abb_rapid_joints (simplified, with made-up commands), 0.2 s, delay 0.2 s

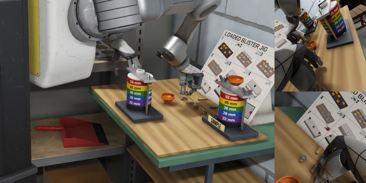R joints 93 16 -118 60 -113 46 -81, 740 -5 56, 4 0 -100, 98 -21 4, 0, tips 18 39 123, 19 64 124, 7 47 73, -10 44 65. L joints 44 56 -48 93 97 -63 -51, 635 264 85, 0 0 -100, -13 99 0, 64, tips 12 -11 134, 25 -91 136, 7 -91 135, -11 -92 131. Torso joints 820. Base. Camera -668 -1012 685, 69 63 -34, 69 -72 6
T_ROB_R: MoveAbsJ [93.0,16.0,-118.3,60.2,-112.8,46.2,-81.3], v10, fine, tool0;
T_ROB_R: g_MoveTo 0.0;
T_ROB_R: Set_thumb [17.8,39.3,122.7];
T_ROB_R: Set_index [18.5,63.7,124.4];
T_ROB_R: Set_middle [7.0,47.1,73.2];
T_ROB_R: Set_ring [-10.5,43.5,65.1];
T_ROB_L: MoveAbsJ [44.4,56.0,-47.8,92.9,97.1,-62.7,-50.9], v10, fine, tool0;
T_ROB_L: g_MoveTo 64.0;
T_ROB_L: Set_thumb [12.0,-10.8,134.4];
T_ROB_L: Set_index [24.8,-90.9,135.9];
T_ROB_L: Set_middle [6.9,-91.1,135.5];
T_ROB_L: Set_ring [-11.5,-91.5,131.3];
Set_torso [820.5];
Set_base [0.0,0.0,0.0];

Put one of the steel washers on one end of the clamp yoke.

T_ROB_R: MoveAbsJ [102.4,22.2,-118.2,81.2,-116.1,50.7,-71.5], v500, fine, tool0;
T_ROB_R: Set_thumb [18.8,43.4,121.7];
T_ROB_R: Set_index [19.5,58.7,122.4];
T_ROB_R: Set_middle [6.9,47.1,72.2];
T_ROB_R: Set_ring [-10.5,44.5,64.0];
T_ROB_L: g_MoveTo 64.3;
T_ROB_L: Set_thumb [12.4,-10.5,134.4];
T_ROB_L: Set_index [24.7,-91.1,135.9];
T_ROB_L: Set_middle [6.9,-91.3,135.5];
T_ROB_L: Set_ring [-11.4,-92.1,131.2];
Set_base [-0.1,-0.1,0.0];
